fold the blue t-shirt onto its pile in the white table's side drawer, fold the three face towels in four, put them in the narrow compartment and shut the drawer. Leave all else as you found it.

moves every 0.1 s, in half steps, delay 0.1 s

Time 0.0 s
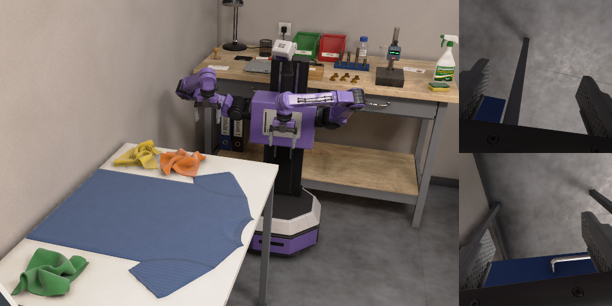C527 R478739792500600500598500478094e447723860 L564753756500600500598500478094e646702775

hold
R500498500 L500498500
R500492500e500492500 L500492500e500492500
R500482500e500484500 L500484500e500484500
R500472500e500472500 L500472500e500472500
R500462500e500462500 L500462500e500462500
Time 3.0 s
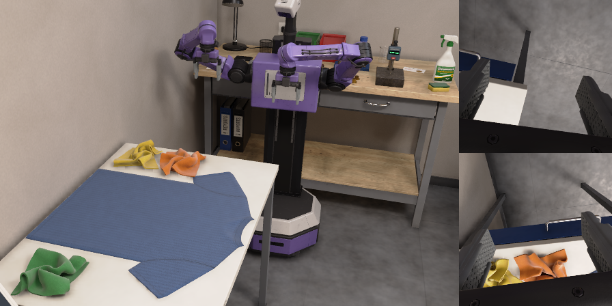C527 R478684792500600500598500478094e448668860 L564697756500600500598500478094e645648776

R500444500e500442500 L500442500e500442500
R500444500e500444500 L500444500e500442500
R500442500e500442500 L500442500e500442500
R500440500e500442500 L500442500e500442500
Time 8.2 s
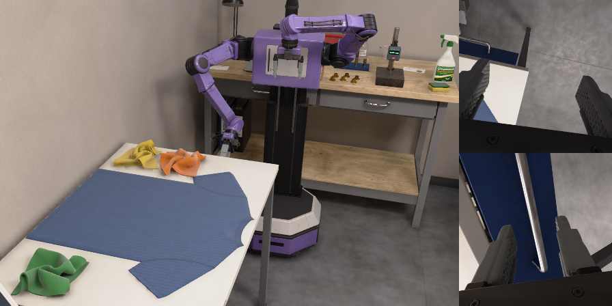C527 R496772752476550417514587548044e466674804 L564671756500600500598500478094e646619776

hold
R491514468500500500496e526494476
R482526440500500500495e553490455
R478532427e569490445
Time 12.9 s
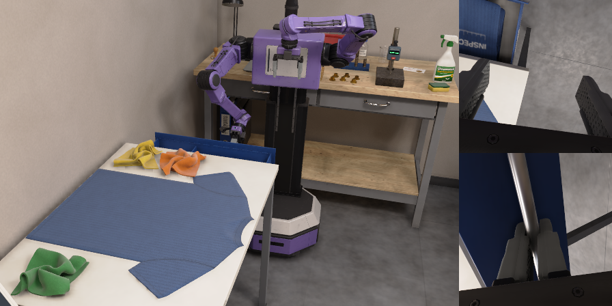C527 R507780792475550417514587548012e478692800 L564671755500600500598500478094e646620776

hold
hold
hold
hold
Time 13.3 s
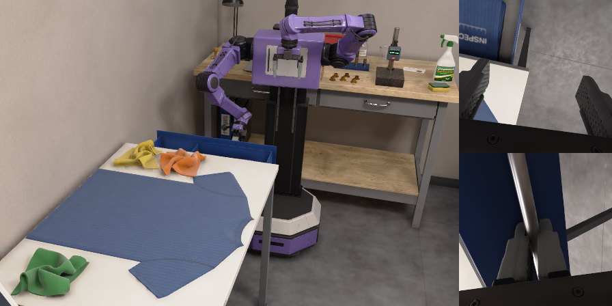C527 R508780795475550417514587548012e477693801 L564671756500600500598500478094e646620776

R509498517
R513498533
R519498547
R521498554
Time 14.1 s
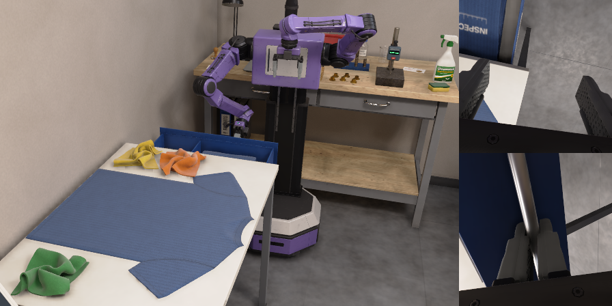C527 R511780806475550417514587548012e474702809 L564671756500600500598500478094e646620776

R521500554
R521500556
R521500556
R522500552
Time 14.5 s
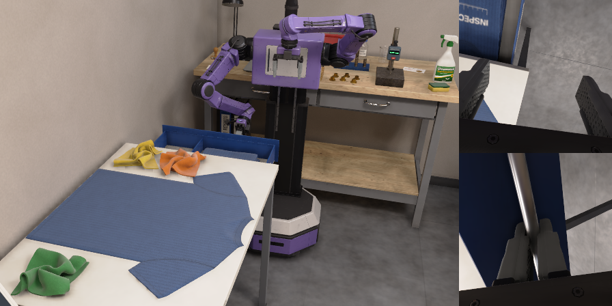C527 R513780813475550417514587548012e472707814 L564671756500600500598500478094e646620776

R517500541
hold
hold
hold
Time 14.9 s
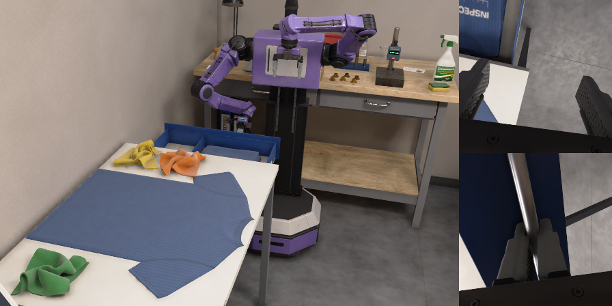C527 R515780819475550417514587548012e470711821 L564671756500600500598500478094e646620776

hold
L502500501
hold
R508500509
R508500515
R510500522
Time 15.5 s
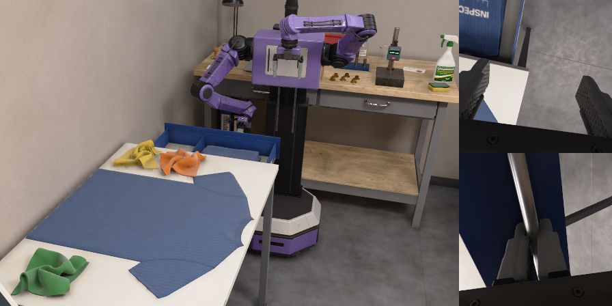C527 R515780819475550417514587548012e470712821 L564671756500600500598500478094e646620776

R510500524
R509500519
hold
hold
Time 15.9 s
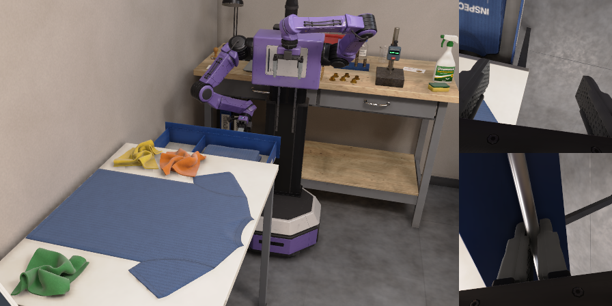C527 R516780822475550417514587548012e470713824 L564671756500600500598500478094e646620776

hold
hold
R505500510
R507500517
R510500524
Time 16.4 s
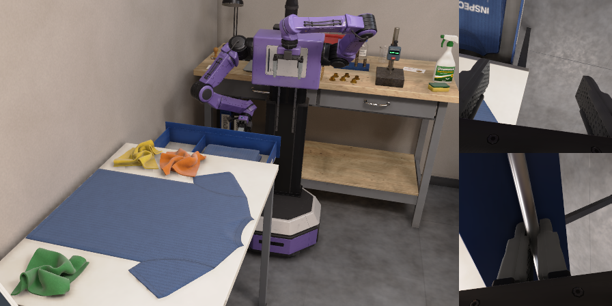C527 R516780822475550417514587548012e470713824 L564671756500600500598500478094e646620776

R509500526
hold
hold
R504500507
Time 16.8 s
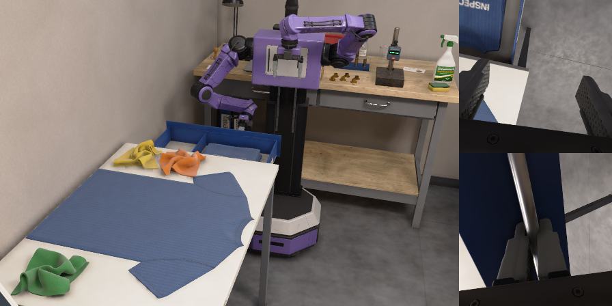C527 R517780826475550417514587548012e469715828 L564671756500600500598500478094e646620776

hold
hold
hold
R503500503501498498532
hold
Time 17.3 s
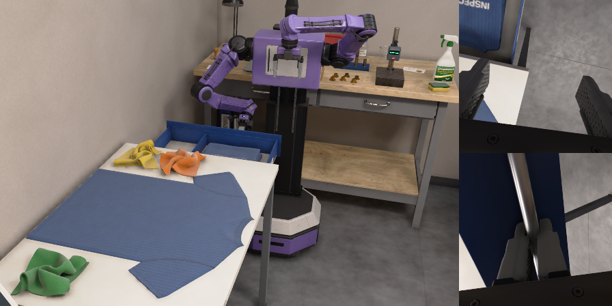C527 R517780826475550417514587548015e469715828 L564671756500600500598500478094e646620776

hold
R500500500500500500500
hold
hold
hold
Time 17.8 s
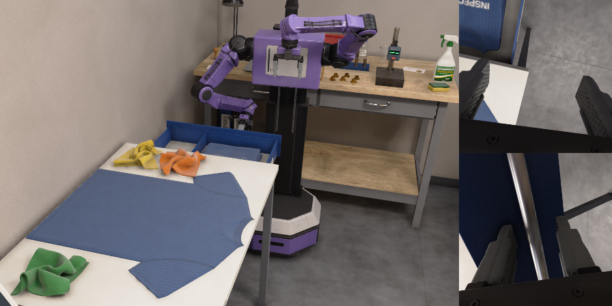C527 R518780826476550417514587548044e470715828 L564671756500600500598500478094e646620776

R506490516
R511480534
R514470550
R515468555
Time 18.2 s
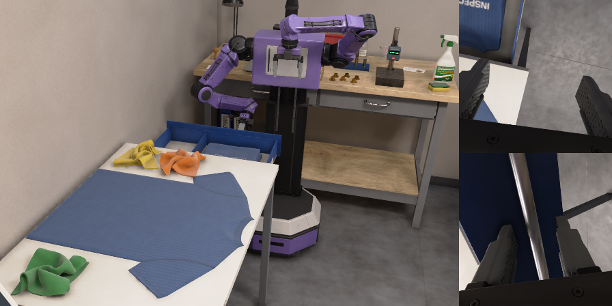C527 R519778830476550417514586548044e468717832 L564671756500600500598500478094e646620776

R511476541
hold
hold
hold
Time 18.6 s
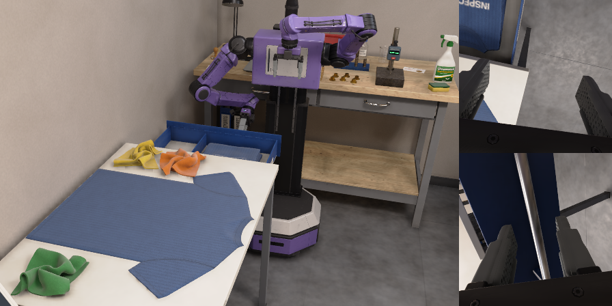C527 R520775835476550417514586548044e466718840 L564671756500600500598500478094e646620776

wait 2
R499498502
R500490500e499490504 L500492500e501490498
R500476500e499476504 L500476500e501476498
R500458500e499458504 L500458500e500458500
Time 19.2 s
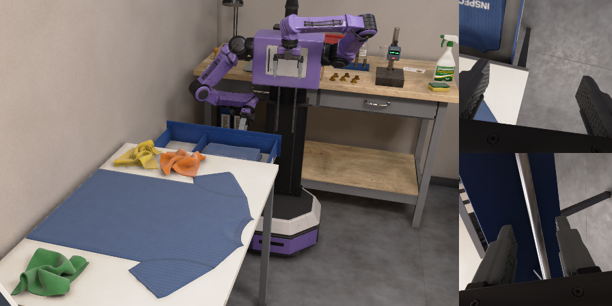C527 R520774835476550417514587548044e466717840 L564670756500600500598500478094e646619776

R499440502e497446503 L500438500e499444502
R499432502e495438503 L500430500e499438504
R500430500e495438503 L500430500e499438504
R500438500e499442502 L500440500e500442500
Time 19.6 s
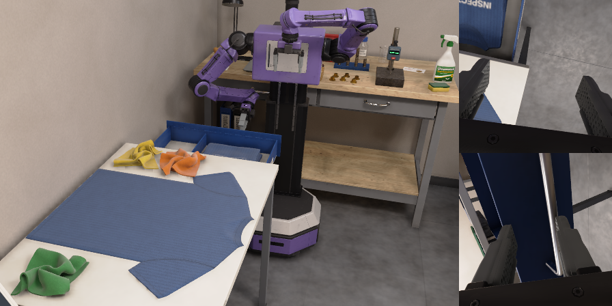C527 R520765835476550417514587548044e465708841 L564661756500600500598500478094e645610776

R501442498e500444500 L500444500e500444500
R500444500e502444501 L500446500e500444500
R502444501e502444501 L502444501e500442500
R502446501e502444499 L502444501e501442498
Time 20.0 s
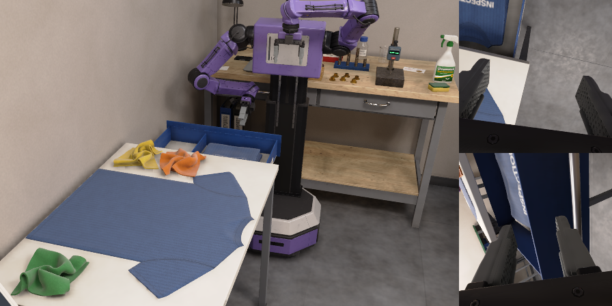C527 R520756835476550417514587548044e465699841 L564653756500600500598500478094e645601776

R500456500e507446496 L501454502e501446496
R500472500
hold
hold
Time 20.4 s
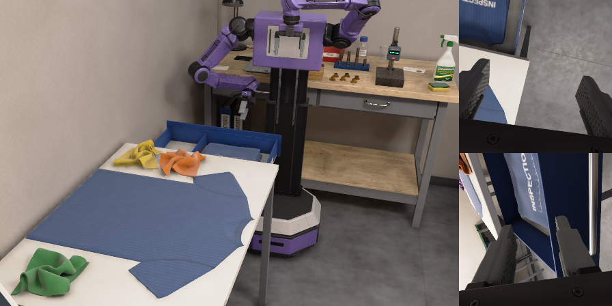C527 R520750835476550417514587548044e466693840 L564646756500600500598500478094e646595775

hold
hold
R500498500 L500498500
hold
R498498493500500500504
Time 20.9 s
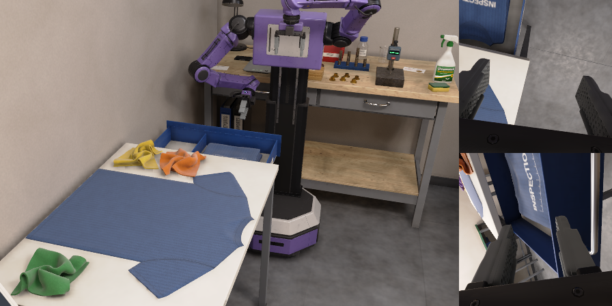C527 R520750835476550417514587548044e466693840 L564646756500600500598500478094e646595776

R490498464502500499500
R478498429507500498504
R470496399511500497500
R464496383514500496504
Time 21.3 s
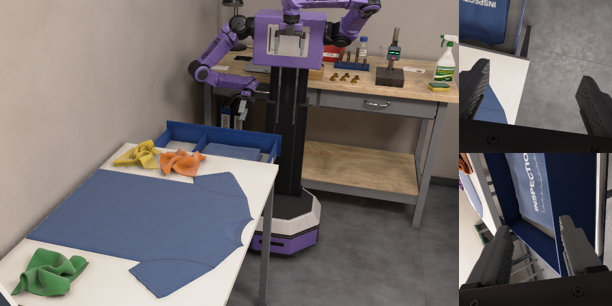C527 R518750829476552418514586550051e465688831 L564646756500600500598500478094e646595776

R463496380514500496500
R463496378514500496503e524378365
R463496380514500496500e549366364
R463494378513502498504e559356374
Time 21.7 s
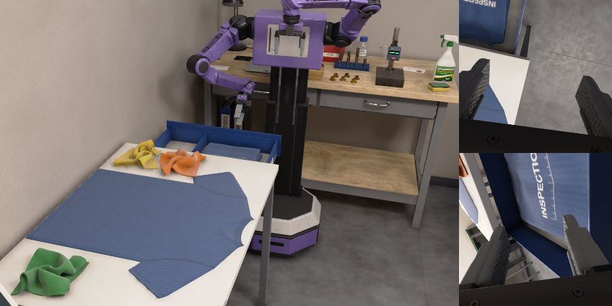C527 R513749811478558421516582556058e468671810 L564646756500600500598500478094e646595776

R461494378513502498500e560354397
R461494378515502498504
R461494380516502496500
R463494380516502496504
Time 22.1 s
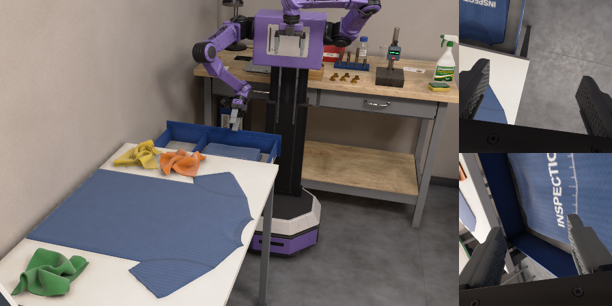C527 R508749795479563425518578560066e475655798 L564646756500600500598500478094e646595776

R463494380514500496500
R464490385514502496503
R465470408516510490500
R469448436516520482504
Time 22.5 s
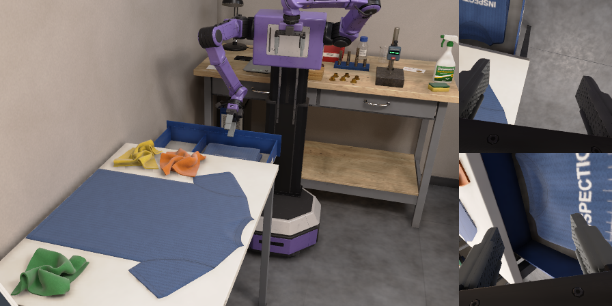C527 R502748775480569431520572566073e482633793 L564646756500600500598500478094e646595776

R470430462516528475500
R472422475516532474503
R473420479514534473500
R473418477516536474503
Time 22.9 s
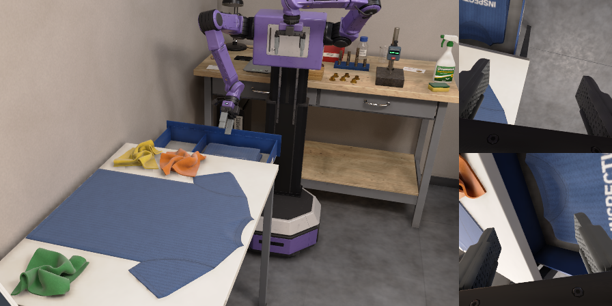C527 R497738768479577440537563568080e480614800 L564646756500600500598500478094e646595776

R475418478515536471500
R474418475517536472504e522394565
R475418478515534471500e538398561
R475418480517534472503e563402554
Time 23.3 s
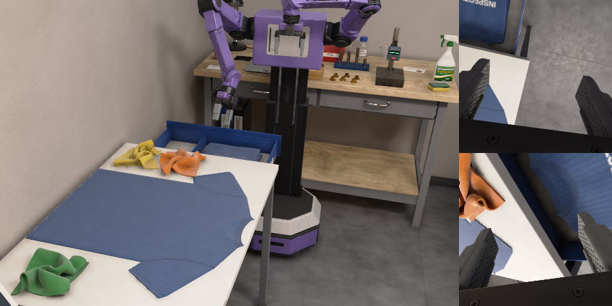C527 R493726765481584450558551564087e482598810 L564646756500600500598500478094e646595776

R475416478514534473500e589408545
R477420479514534473500e611418533
R485438481510526480500e587444524
Re541472516
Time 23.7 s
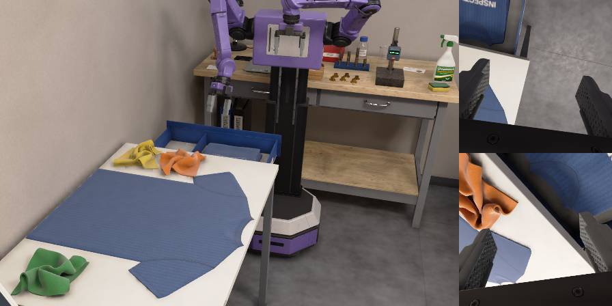C527 R489714762485591460575537555090e495585816 L564646756500600500598500478094e646595775

Re487494515
Re451506519
Re422516525
R498500501e403526531
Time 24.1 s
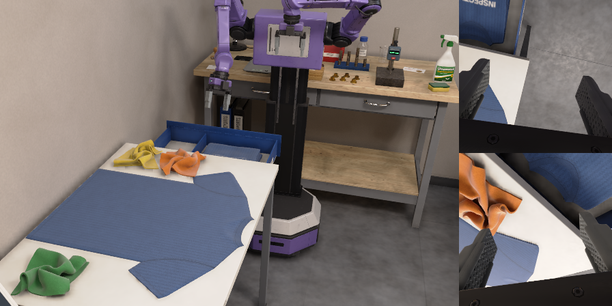C527 R489710760487592462579533552090e494584818 L564646756500600500598500478094e646595775

Re388538540
R499500502e380552544
Re377566547
Re381578550
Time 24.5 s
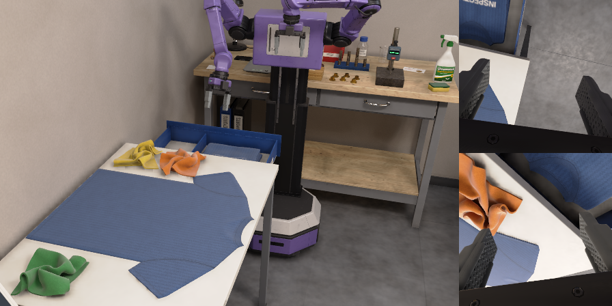C527 R488710760487592462578533553090e474591825 L564646756500600500598500478094e646595775

Re387588550
Re397596551
Re408602548
Re421606547
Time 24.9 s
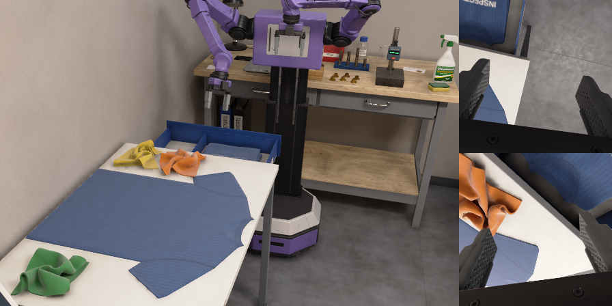C527 R488710760487592462578533553090e461601830 L564646756500600500598500478094e646595775

Re432606544
Re447604538
Re456600537
Re465592533
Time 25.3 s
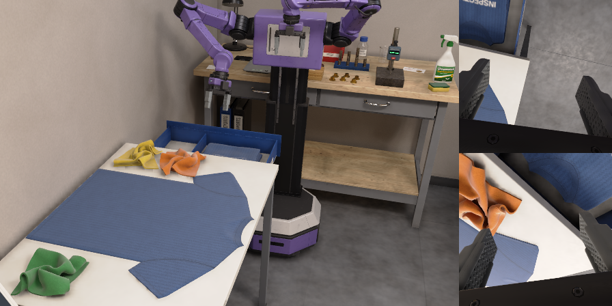C527 R489710760487592462578533553090e448621838 L564646756500600500598500478094e646595775

R496492499501504498504e474572530
R490470493505512491500
R486446490509524484500
R491424495514534481500
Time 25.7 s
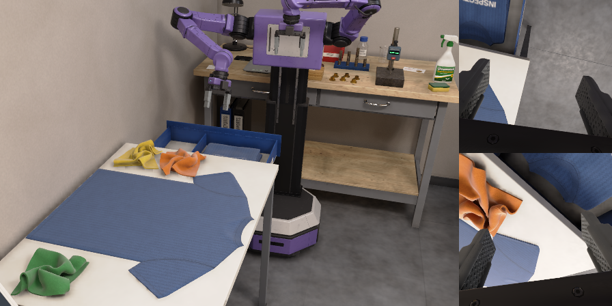C527 R488710760487592463579532552094e445629841 L564646756500600500598500478094e646595776

R498414506516542482500
R506410514517544484500
R509408519519546487500
R513408520519546487500
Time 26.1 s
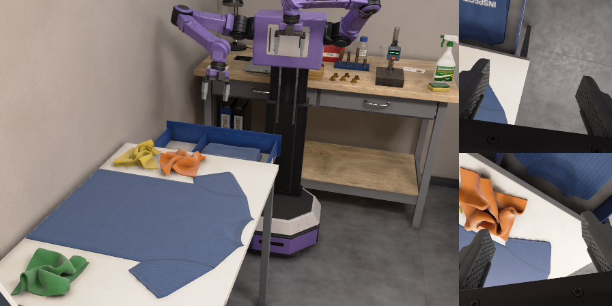C527 R487698760490595472591520537094e446625843 L564646756500600500598500478094e646595776

R511408520519548487500e514456496
R513408520519548485500
R513406520519548485500
R513406520519548485500
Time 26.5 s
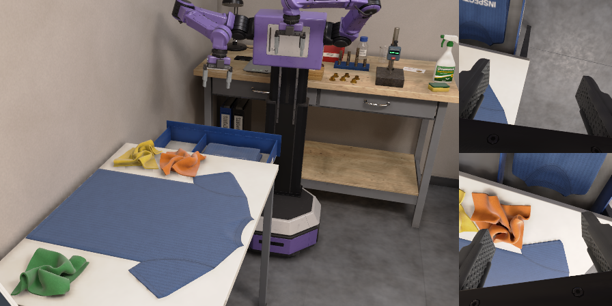C527 R489682764492599485599510512094e448617842 L564646756500600500598500478094e646595776

R513406520519548487500
R513406520519548487500e521454500
R513416519518544489500e519462499
R509440513513532491500
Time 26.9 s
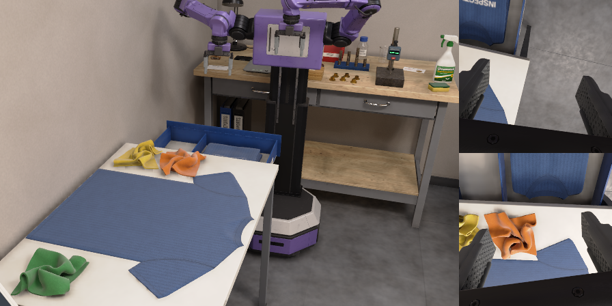C527 R490670766497600494600503491094e451611843 L564646756500600500598500478094e646595775

hold
R501486502
hold
hold
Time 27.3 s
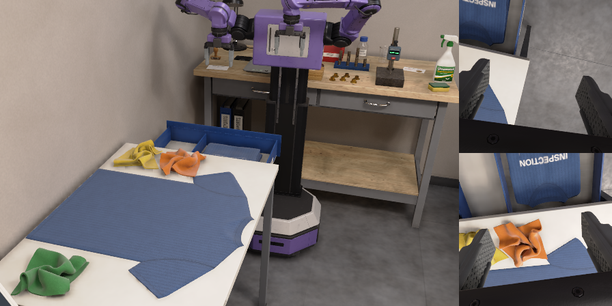C527 R491662768500600500597500478094e452608842 L564646756500600500598500478094e646595776

hold
B500500501
B500500505
B500500513
B501500522
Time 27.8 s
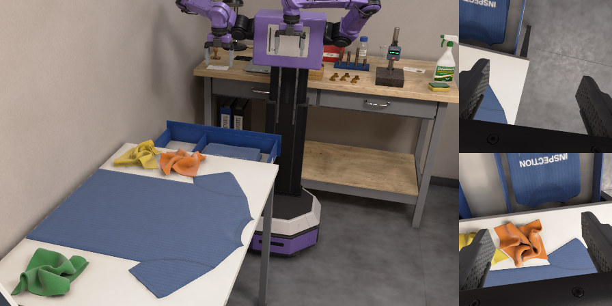C527 R491662768500600500597500478094e453608842 L565646756500600500598500478094e646595776

R502500499 L502500499 B501500531
B501500538
B501500546
B502500553
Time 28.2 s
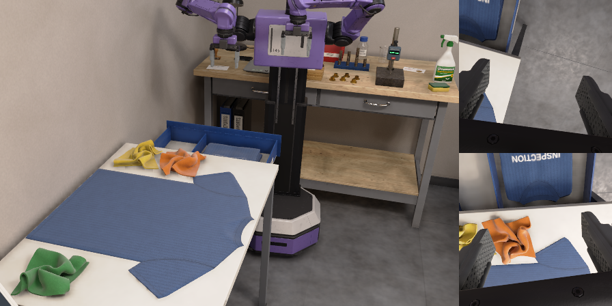C527 R500662759500600500599500487094e455608828 L574646754500600500599500487094e655595783

R502500501 L502500501 B502500561
B502500567
R504500499500498500500 B502500573
L504500501 B503500577
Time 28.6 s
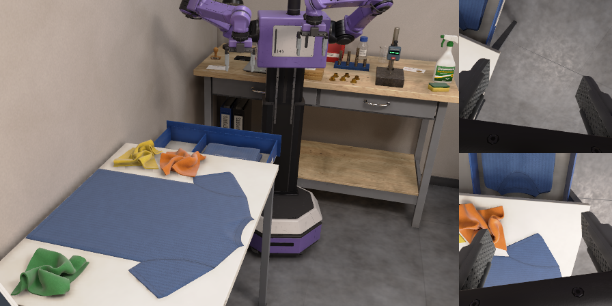C527 R519662747500600500600500504094e463608805 L592646754500600500600500504094e667595797

B503500582
B503500585
B503500588
B503500590
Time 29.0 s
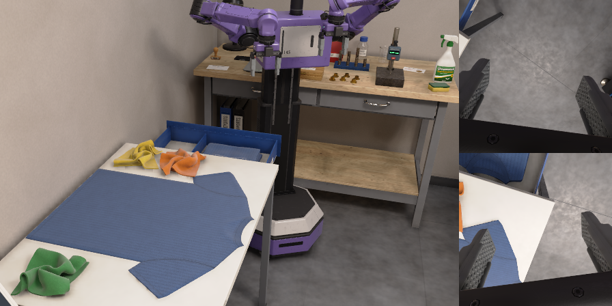C527 R546662735500600500596500527094e479608779 L616646759500600500596500527094e680595818

B503500592
B503500592
B503500591
B503500590
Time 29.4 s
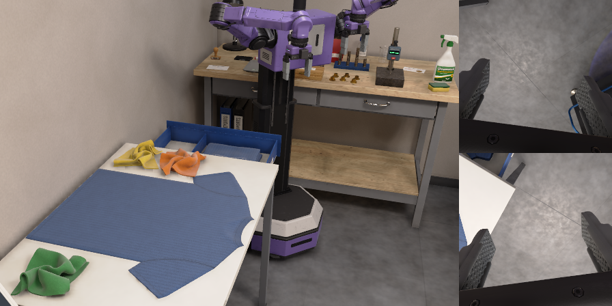C527 R579662730500600500586500550094e503608755 L640646770500600500587500550094e687595844

B503500588
B503500585
B503500581
B502500577
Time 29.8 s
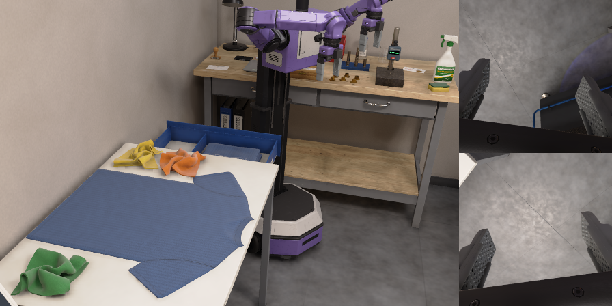C527 R610662732500600500572500569094e530608739 L660646787500600500572500569094e688595868

B502500572
B502500566
B502500559
B502500552
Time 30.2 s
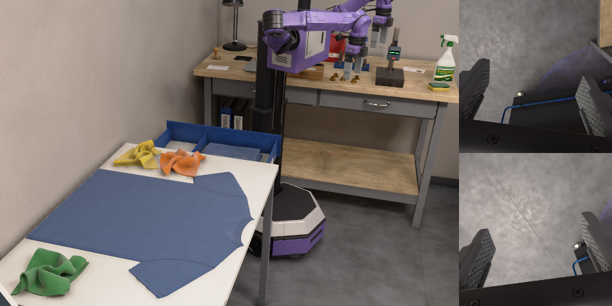C527 R632662739500600500559500581094e548608733 L671646801500600500559500581094e685595884

B502500544
B502500537
R498500499 L499498498 B501500529
B500500520
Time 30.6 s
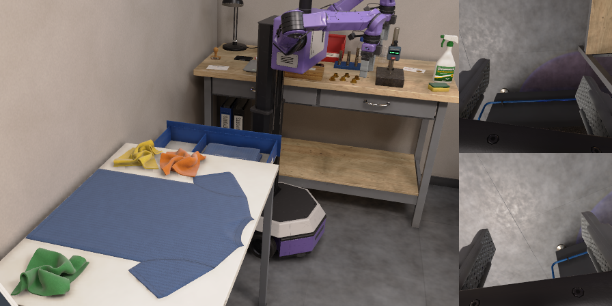C527 R648662747500600500547500588094e567608729 L679646814500600500547500588094e681595899

R496500499 B500500511
R495500496500502500500 L497500497 B501500503
R497500497 B505500495
B511500488
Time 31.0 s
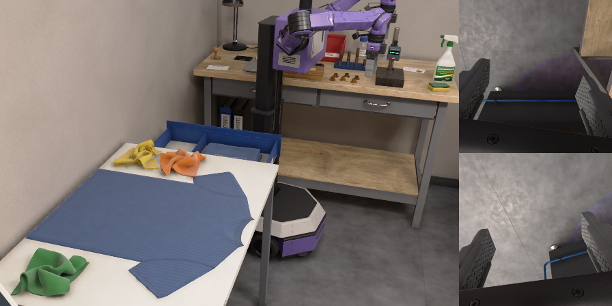C527 R651662749500600500544500590094e569608728 L680646817500600500545500589094e680595900

B518500481
L505502497 B524500476
R503502497 B531499470
B537499463
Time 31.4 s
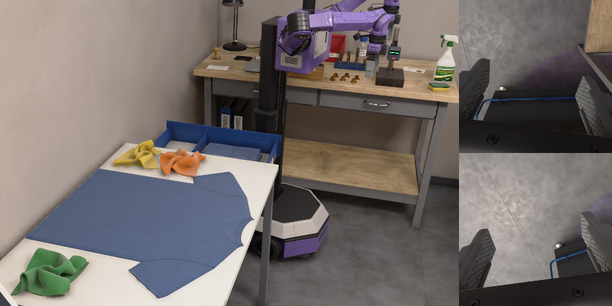C527 R651662741500600500550500587094e569608725 L684646808500600500549500587094e691595889

L501500496 B543498457
B548498453
B553498448
R501502496 B558497443
